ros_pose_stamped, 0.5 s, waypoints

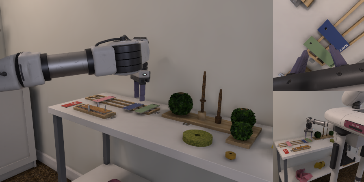R 837 -38 851, -1 1 -100, 54 84 0, 56. Base. Camera 46 -623 1105, 78 59 -23, 61 -80 0
pose: {position: {x: 0.8374, y: -0.0380, z: 0.8510}, orientation: {x: -0.280, y: -0.960, z: -0.001, w: 0.006}}
gripper: {position: 0.0560}
base: {forward: 0.0000, left: 0.0000, turn_left: 0.000}

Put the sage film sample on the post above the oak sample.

pose: {position: {x: 0.8535, y: -0.0527, z: 0.8500}, orientation: {x: -0.010, y: -1.000, z: 0.001, w: 0.003}}
base: {forward: -0.0004, left: 0.0002, turn_left: 0.000}
